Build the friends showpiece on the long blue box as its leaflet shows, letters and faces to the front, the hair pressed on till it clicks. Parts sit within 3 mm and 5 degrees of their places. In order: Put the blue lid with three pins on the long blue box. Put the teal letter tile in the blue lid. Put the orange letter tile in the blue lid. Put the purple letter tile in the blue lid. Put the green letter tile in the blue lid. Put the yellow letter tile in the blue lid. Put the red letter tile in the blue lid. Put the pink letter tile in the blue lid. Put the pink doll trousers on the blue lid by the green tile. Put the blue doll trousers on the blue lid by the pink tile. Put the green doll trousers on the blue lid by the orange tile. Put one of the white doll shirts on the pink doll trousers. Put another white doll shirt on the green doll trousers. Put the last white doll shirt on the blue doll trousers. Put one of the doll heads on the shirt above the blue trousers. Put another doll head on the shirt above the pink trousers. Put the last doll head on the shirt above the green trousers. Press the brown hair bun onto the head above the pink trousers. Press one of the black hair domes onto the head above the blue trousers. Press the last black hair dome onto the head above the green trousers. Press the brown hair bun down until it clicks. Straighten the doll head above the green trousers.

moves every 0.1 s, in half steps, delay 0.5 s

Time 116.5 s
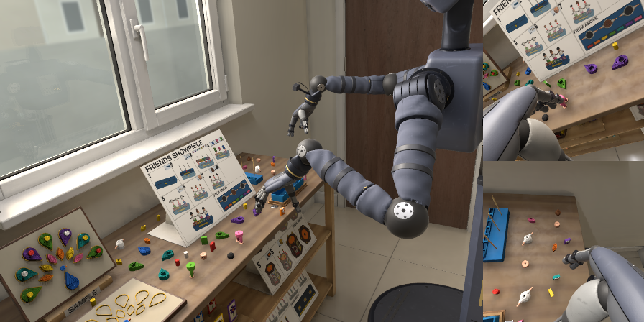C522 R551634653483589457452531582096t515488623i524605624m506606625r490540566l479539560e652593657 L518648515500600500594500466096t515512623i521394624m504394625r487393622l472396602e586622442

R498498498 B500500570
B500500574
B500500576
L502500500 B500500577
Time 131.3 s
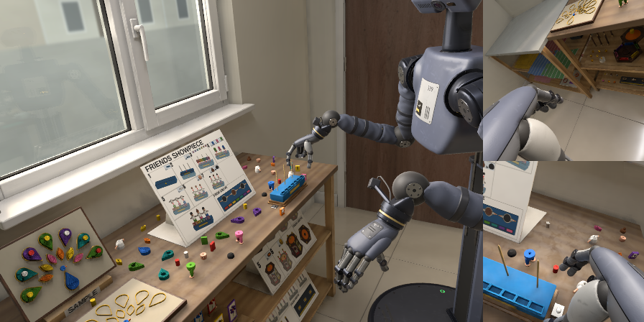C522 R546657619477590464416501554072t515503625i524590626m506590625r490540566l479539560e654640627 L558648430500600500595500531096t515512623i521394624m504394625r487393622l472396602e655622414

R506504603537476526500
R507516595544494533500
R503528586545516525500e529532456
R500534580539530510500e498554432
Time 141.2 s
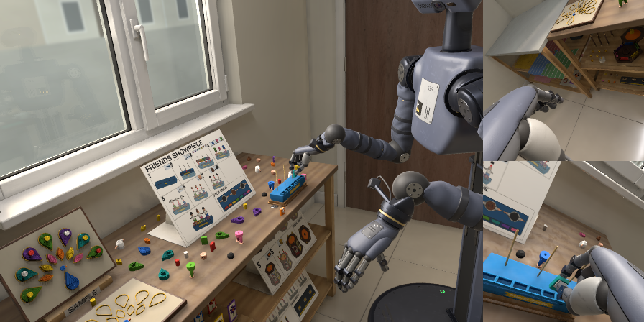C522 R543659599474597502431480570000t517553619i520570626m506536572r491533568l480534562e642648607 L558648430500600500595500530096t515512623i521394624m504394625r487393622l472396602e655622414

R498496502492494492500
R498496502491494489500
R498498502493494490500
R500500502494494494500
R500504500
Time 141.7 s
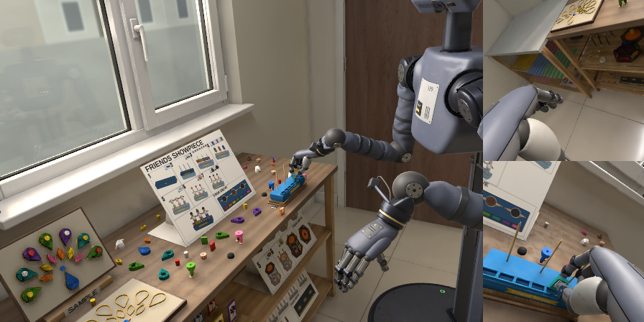C522 R543661599474597502431480569000t517553619i520570626m506536572r491533568l480534562e644648607 L558648430500600500595500531096t515512623i521394624m504394625r487393622l472396602e655622414

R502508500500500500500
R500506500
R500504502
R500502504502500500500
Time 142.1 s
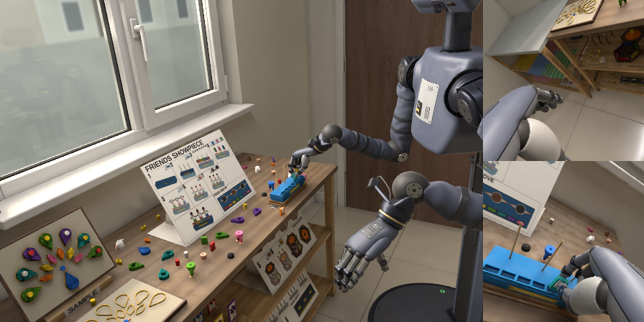C522 R543661599481598496427489567000t517553619i520570626m506536572r491533568l480534562e641648608 L558648430500600500595500531096t515512623i521394624m504394625r487393622l472396602e655622414

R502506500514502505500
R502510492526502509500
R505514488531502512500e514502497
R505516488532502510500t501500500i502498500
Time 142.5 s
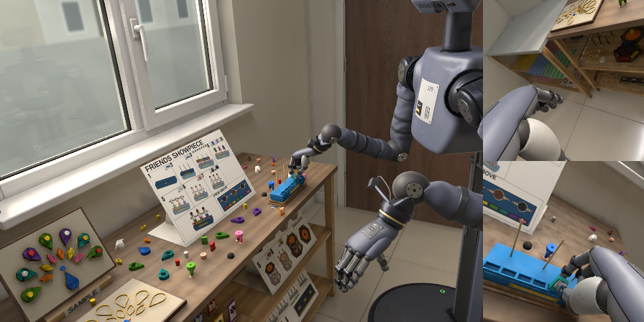C522 R543662599482598494426490567000t517553619i520570626m506536572r491533568l480534562e641648608 L558648430500600500595500531096t515512623i521394624m504394625r487393622l472396602e655622414

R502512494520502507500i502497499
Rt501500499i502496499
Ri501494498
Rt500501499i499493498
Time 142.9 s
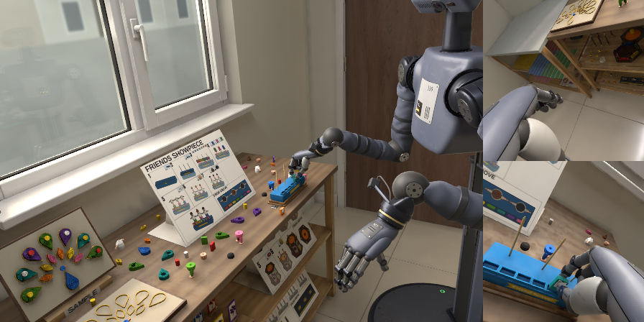C522 R543662599479598504427481566000t517553619i520570626m506536572r491533568l480534562e643648608 L558648430500600500595500531096t515512623i521394624m504394625r487393622l472396602e655622414

Rt499502499i497493498
Rt498495502i500507500
Rt498492503i502509500
Rt498490504i505509500
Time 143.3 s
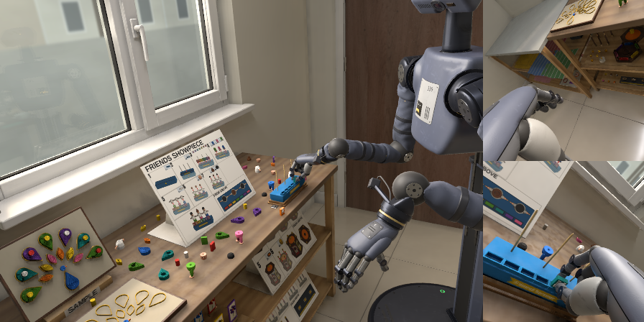C522 R543665598474595518429468563000t518551620i522570625m506536572r491533568l480534562e644648607 L558648430500600500595500531096t515512623i521394624m504394625r487393622l472396602e655622414

Rt499496502i501506500
Rt500501500i498501500
Ri497499500
hold
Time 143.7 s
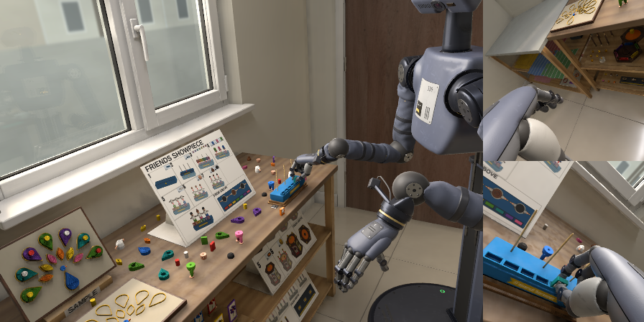C522 R543665598474595518429468563000t517550620i521569625m506536572r491533568l480534562e644648607 L558648430500600500595500531096t515512623i521394624m504394625r487393622l472396602e655622414

hold
Ri499499500
hold
hold
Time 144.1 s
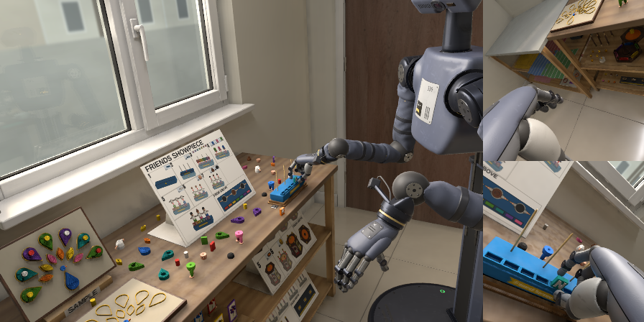C522 R543665598474595518429468563000t516543623i523579625m506536572r491533568l480534562e644648607 L558648430500600500595500531096t515512623i521394624m504394625r487393622l472396602e655622414

Lm500501500
Li498500500m500515500r500508501l500501501
Li496500500m500547485r500538496l502520507
Li495500500m501555465r502563471l505552499
Lm502543453r502555450l507563471
Li498500500m502519463r502528451l505543452
Lr501505472l502514460
Ll501500484
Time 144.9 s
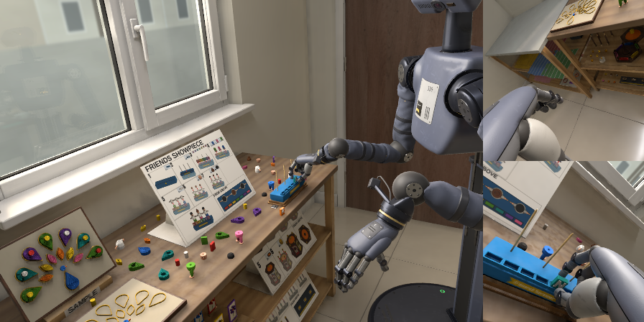C522 R543665598474595518429468563000t516545622i521576625m506536572r491533568l480534562e644648607 L558648430500600500595500531096t515512623i521394624m504397625r487395622l472396602e655622414

Lr500499497l501500498
Lt499488501i506500500m499507498r501506498l503504499
Lt498479502i506510503l502504499
Lt499463503i505512504l502504500
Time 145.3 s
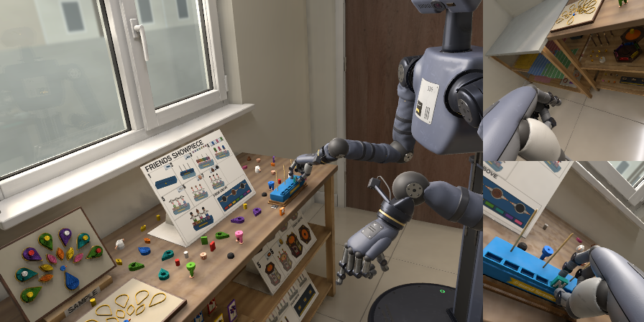C522 R543665598474595518429468563000t516545622i521576625m506536572r491533568l480534562e644648607 L558648430500600500595500531072t515512623i516396624m506455580r490460577l479462579e655622414

Lt499467500i501514503m500502499r500503500
Lt501471498r500502501
Lt503475496i500503500
Li500503500
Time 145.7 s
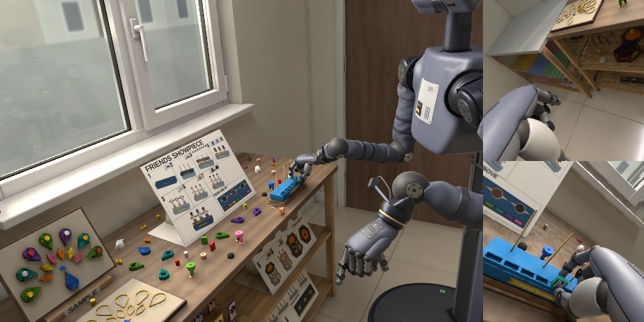C522 R543665598474595518429468563000t516545622i521576625m506536572r491533568l480534562e644648607 L558648430500600500595500531068t515510624i517395624m506458574r490461567l479463563e655622414

Li500504499
Li500504500
Li500504500
Li500506499
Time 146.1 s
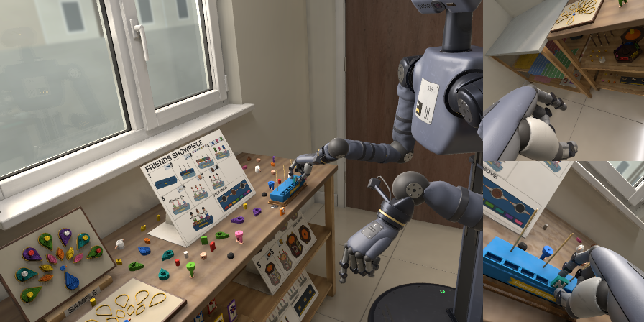C522 R543665598474595518429468563000t516545622i521576625m506536572r491533568l480534562e644648607 L558648430500600500595500531019t514471625i521410628m505464573r491467567l480467562e655622414

Li500504499
Li500503499
R502488498 L495500514500496500500i500504499
R504464496 L484504537500492500500
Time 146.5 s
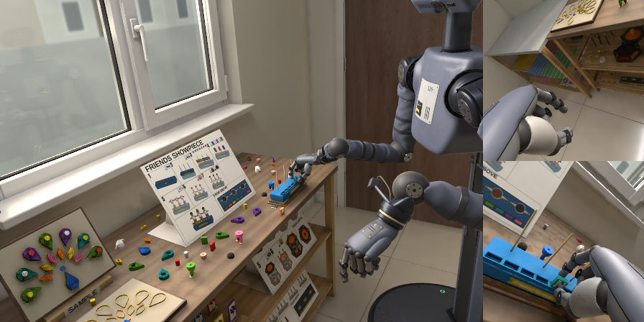C522 R543665598474595518429468563000t516545622i521576625m506536572r491533568l480534562e644648607 L558648430500600500595500531001t516455623i521414627m505464572r491467568l481467563e655622414

R508442498498496496500 L472506567500486500500
R514428507495492490500 L463508592500482498500
R508422531489486483500e460488532 L460510610500480500500
R496420564483480477500 L461510616498482502500
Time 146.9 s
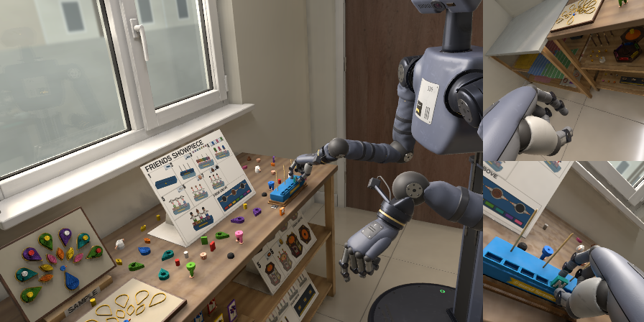C522 R543664598474595518429468563000t516545622i521576625m506536572r491533568l480534562e644648607 L558648430500600500595500531000t517454622i521420626m505464572r491467568l480467563e655622414

R487436593483476477500 L465510618496486504500
R480466613487476481500 L467512618496492508500
R477494621493482490500 L473514619493498512500
R479508623498486496500 L477516619491504516500
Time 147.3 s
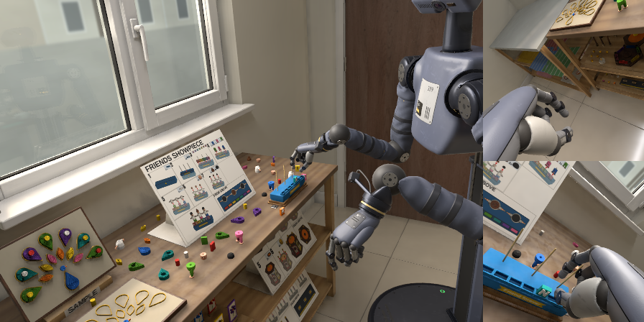C522 R546652598477596514425473561000t516545622i521576625m506536572r491533568l480534562e641648607 L551650446500600500591500541000t517454622i521423626m505464572r491467568l481467563e643628419

R479522621500488500500 L481518619489514521500
R479532619502490502500 L481518617488524527500e485514547
R480540615506490506500 L481520617488534531500e490508530
R480544613507492510500 L480522615490542534500e495502518
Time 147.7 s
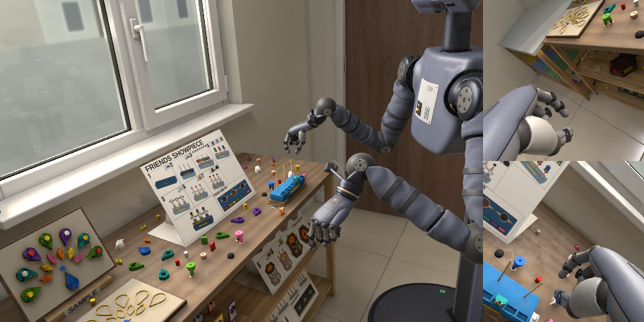C522 R542641619491600502413491549000t516545622i521576625m506536572r491533568l480534562e632643620 L543653471496600497587505549000t517454622i521423626m505464572r491467568l481467563e626639436

R480546613507494512500 L478520613494550532500e492498506
R480550613507496514500 L474520611499556526500e482492495
R480552611509498517500 L470522608501560516500
R478552609511498519500 L466520606504564506500
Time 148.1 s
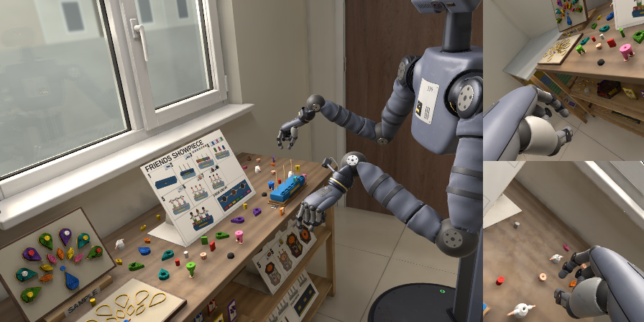C522 R538646644491600501409492541000t516545622i521576625m506536572r491533568l480534562e635637632 L538656496478597490590524537000t517454622i521423626m505464572r491467568l481467563e619644450

R481546595511500519500 L466518606502564496500
R486536573509502517500 L466514606499562486500e409458513
R489524545505502510500 L473510595495554482500e405452521
R495514518 L478506573495542484500e423454524
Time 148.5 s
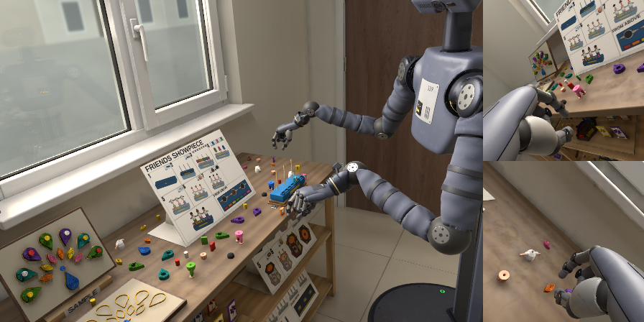C522 R533656669482598505409482537000t516545622i521576625m506536572r491533568l480534562e638633638 L532660521456590498590544501000t517454622i521423626m505464572r491467568l481467563e616643453

L488502543497526488500
L495498516
hold
hold
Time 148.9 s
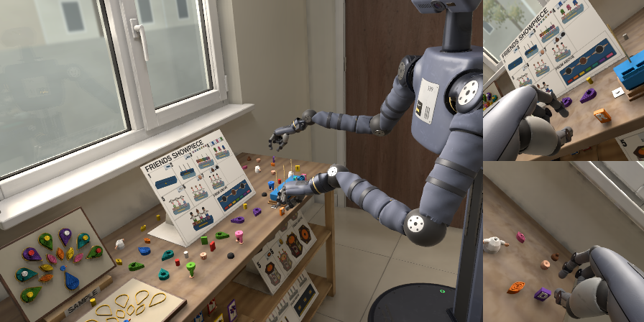C522 R528664688471595511412469535000t516545622i521576625m506536572r491533568l480534562e636630641 L525664545464592515583539461000t517454622i521423626m505464572r491467568l481467563e602638455

R500500500
hold
L500502500
L504520506500498500500
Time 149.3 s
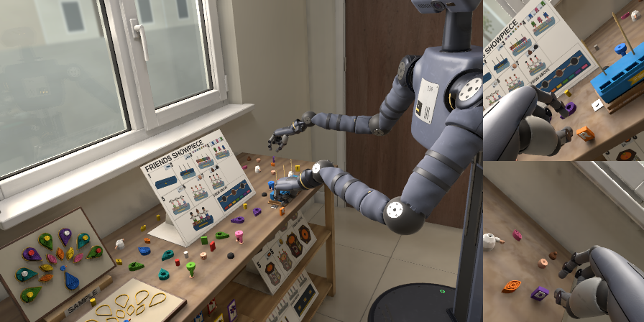C522 R528665689470595512412468535000t516545622i521576625m506536572r491533568l480534562e635630641 L523665553473595518579533447000t517454622i521423626m505464572r491467568l481467563e591631459

L507540512500496500500
L506546508500496500500
L502540502
L500526500
hold
